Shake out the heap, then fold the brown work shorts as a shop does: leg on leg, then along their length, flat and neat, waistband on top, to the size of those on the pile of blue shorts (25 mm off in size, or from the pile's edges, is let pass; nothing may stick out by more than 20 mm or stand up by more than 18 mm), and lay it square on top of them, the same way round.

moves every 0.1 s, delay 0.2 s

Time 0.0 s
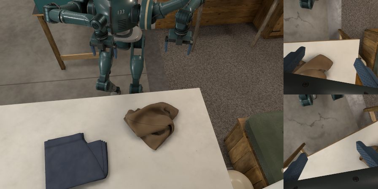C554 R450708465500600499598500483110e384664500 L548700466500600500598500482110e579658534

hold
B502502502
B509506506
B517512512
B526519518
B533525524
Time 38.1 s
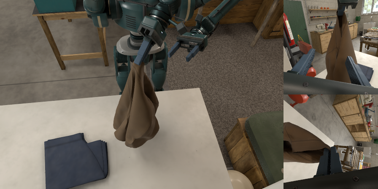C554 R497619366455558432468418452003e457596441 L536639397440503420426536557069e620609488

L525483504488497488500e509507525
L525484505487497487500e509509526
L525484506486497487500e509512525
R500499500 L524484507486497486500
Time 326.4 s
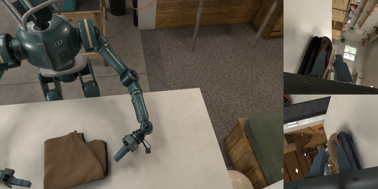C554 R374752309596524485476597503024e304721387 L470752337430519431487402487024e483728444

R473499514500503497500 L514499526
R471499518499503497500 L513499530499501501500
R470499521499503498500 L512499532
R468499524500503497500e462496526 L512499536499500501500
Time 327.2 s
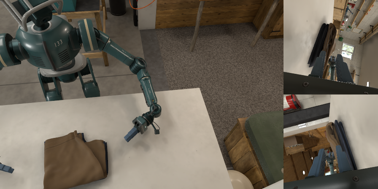C554 R348751326596516475485599504024e272723406 L482751364430515430490401489024e495731470

R494499506 L502499508
hold
hold
L484501510500499500505
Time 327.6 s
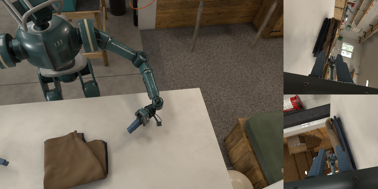C554 R340751333595514473487599504024e264720414 L484751373430515430490401489024e499729481

L468501520500498500508
L462500524501497499500
L462500523501497499503
L463501522501497499500
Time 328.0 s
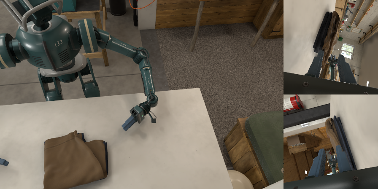C554 R340751333595514473487599504024e264720414 L475751379431515429489401489032e499728488

L463501523501497499500
L463500524501497500500
L463500523501498500505
L462500523501498499500
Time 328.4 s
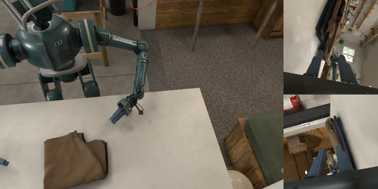C554 R340751333595514473487599504024e264720414 L459751389435518426488402486035e501723501

L465500521501498499500
L479499513
L494499504500499500500
L500500500
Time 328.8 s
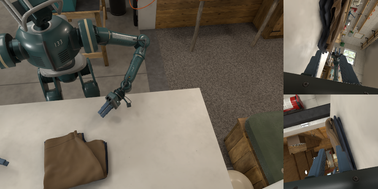C554 R340751333595514473487599504024e264720414 L443751398438520424488402484040e501720508

hold
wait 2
L500501500
L500501499
hold
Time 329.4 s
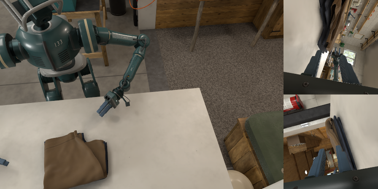C554 R341751333595514473487599504024e264720414 L443751399439520424488402484040e501719509

hold
hold
R515492494500499502511 L500500500
R529483487500497504519
R535480485501496505500
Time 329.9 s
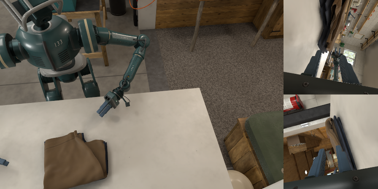C554 R341751332595515474486599504024e265720413 L443751398439520424488402484040e501720508

R533482486501496505516
R532483487501497505500
R532485487501497506509
R531488488501497506500
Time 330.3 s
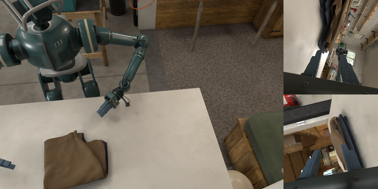C554 R354743326596520479480598504052e271718405 L443751398439520424488402484040e501720508

R530491489501497505509
R529494490500496505500
R529497490500497504500
R530499489501498502500
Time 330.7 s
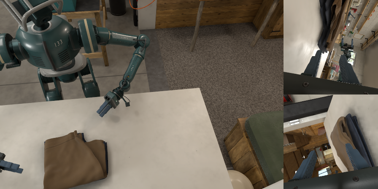C554 R368738321594529484472596505070e280715395 L443751398439520424488402484040e501720508

R532500490
R533501490
R533501490499501500500
R531501490
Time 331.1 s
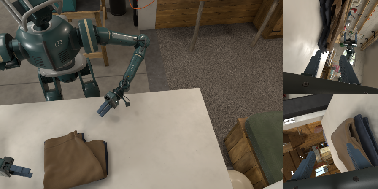C554 R382737316594532488468595504070e293714388 L443751398439520424488402484040e501720508

R527502491
R520503493
R514503496
R507504497
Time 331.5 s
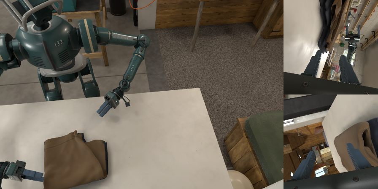C554 R395738312594532487468595504070e306714383 L443751398439520424488402484040e501720508

R503506498
R501508498
R501509499
R501511499
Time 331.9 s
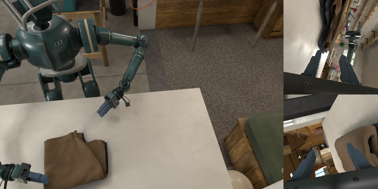C554 R399740310594532487468595504070e312714383 L443751398439520424488402484040e501720508

R500513499
R500514499
R500513499
R500509499
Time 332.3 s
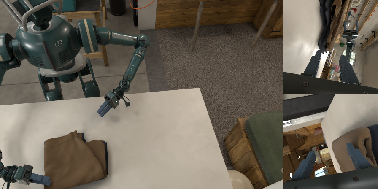C554 R400745310594532487468595504070e314716383 L443751398439520424488402484040e501720508

hold
hold
hold
R500500500
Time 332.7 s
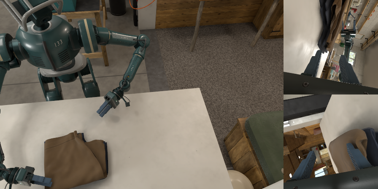C554 R400748309594532487468595504070e316717383 L443751398439520424488402484040e501720508

R500501500
R500504500
R501505501500500501500
R501504500
R500503500
hold
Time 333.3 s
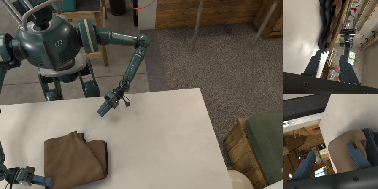C554 R400749310594533487467594504070e317718383 L443751398439520424488402484040e501720508

hold
hold
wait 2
R500494500501500500500
R499487501
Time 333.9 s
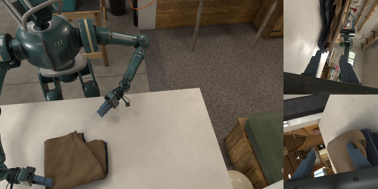C554 R400750310593533487467594504070e317718383 L443751398439520424488402484040e501720508

R499484502
R500485504
R499485507500500499500
R499485512
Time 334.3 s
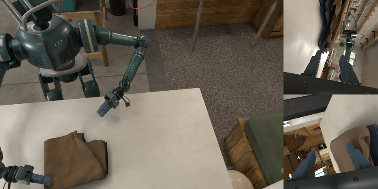C554 R400745310593533487467594505070e314716383 L443751398439520424488402484040e501720508

R498487517
R498488521
R499493514
R500498505
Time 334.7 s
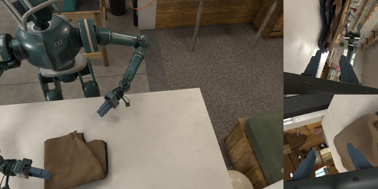C554 R399738316594533487468595504070e306715384 L443751398439520424488402484040e501720508

R500501501501499500500
hold
R500499500500500500500
hold
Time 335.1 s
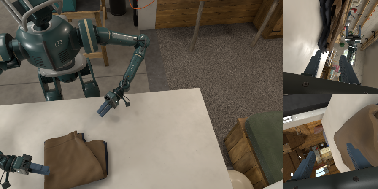C554 R399737319594533488468595505070e302714385 L443751398439520424488402484040e501720508

R500500499
hold
R500501500
R498508502
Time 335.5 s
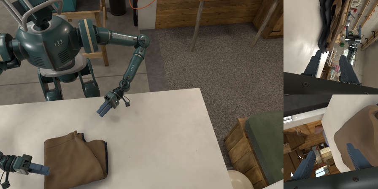C554 R399737318594533487468595505070e302714385 L443751398439520424488402484040e501720508

R497516504
R498518503499500500500
R499517501
R499515500
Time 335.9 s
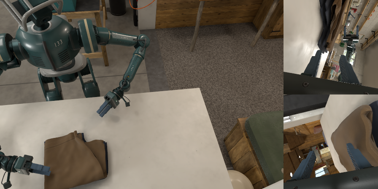C554 R398742320594533487468595505070e301716386 L443751398439520424488402484040e501720508

R499514500
R500511500
R500507500
R500503500
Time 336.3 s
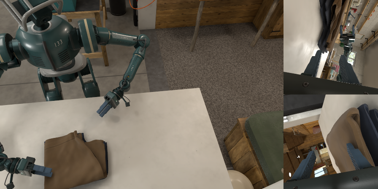C554 R398748320594532487468595504070e302720387 L443751398439520424488402484040e501720508

R500501500
R501496500
R502489500
R502484500
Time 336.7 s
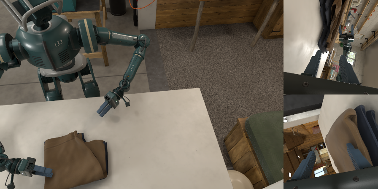C554 R398749320594533487468595504070e303720387 L443751398439520424488402484040e501720508

R503482499
R507483498
R511487497
R515489495
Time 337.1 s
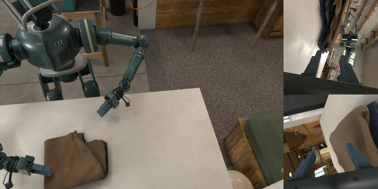C554 R399742319594533487468595504070e302717386 L443751398439520424488402484040e501720508

R518491494
R512495496
R504499499
hold
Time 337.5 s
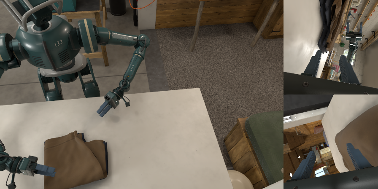C554 R406738317594532487468595504070e308715383 L443751398439520424488402484040e501720508

hold
L498497498503503496496
L496494497507505493500
L497494496508504492494
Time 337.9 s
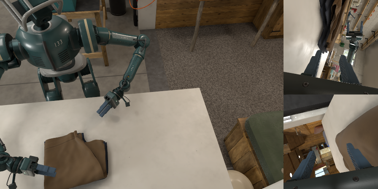C554 R406738317594533487468595504070e309714383 L443751398438521424487402484040e501720508

L497495497508504492500
L498494497507504492496
L497493496508504492500e503491485
L495494495509505490496
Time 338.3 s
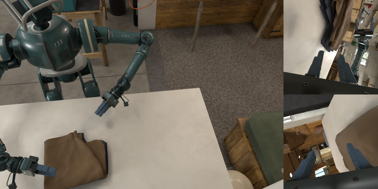C554 R406738317594533487468595504070e308714383 L441749397437537432474407474028e507707499

L494495493510505489500
L494495492510505489496
L494496493511505489500
L494496493511505489496
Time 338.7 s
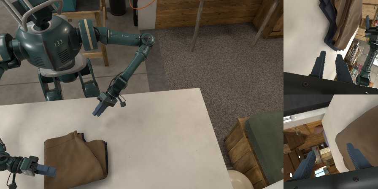C554 R406738317594533487468595504070e308714383 L439746394439554443458416465020e508705492

L493498493510505489500
L492500493510505489497
L493501493508506488500
L493502492505506486500
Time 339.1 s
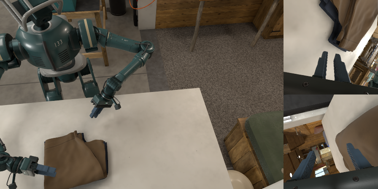C554 R406738317594533487468595504070e308714383 L436745391446572457442431456012e507708479

L492502491503506485500
L491502490502506485496
L490502490502506484500
L490502490503506484500e485494464
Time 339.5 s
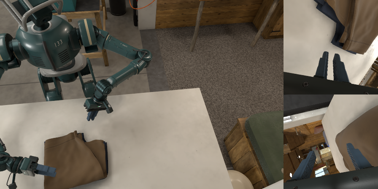C554 R406738317594533487468595504070e308714383 L432745387459585467426448458008e503710464

L489501489503505485500e482491463
L488501489502505485500
L488501489502506484500
L487501488502506484493
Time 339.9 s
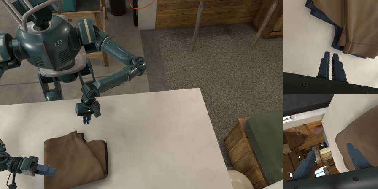C554 R406738317594533487468595504070e308714383 L427746383478594474412469463007e496707448

L486501487503506484500
L486501487503506484500
L489501491501504489500
L495501496500502496500
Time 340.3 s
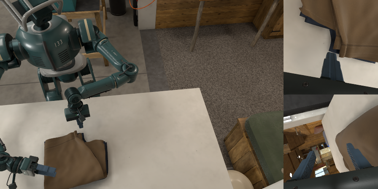C554 R406738317594533487468595504070e308714383 L421747377500598479405493471000e485703432

hold
L501500500500500500500
hold
L500504498501500500500
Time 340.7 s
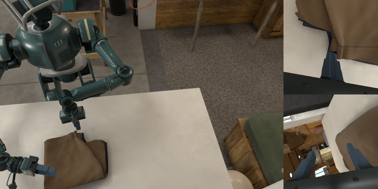C554 R406738317594533487468595504070e309714383 L419747376506598480403500474000e479702427

L500509494503499501500
L500513492505499502500
L501514491505500502500
L501513491504500501500
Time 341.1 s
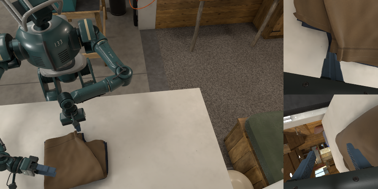C554 R406738317594533487468595504070e308714383 L419751373505599484404500473000e477703426

L501513491504500501500
L500512493503500501500
L500510497
L500509499
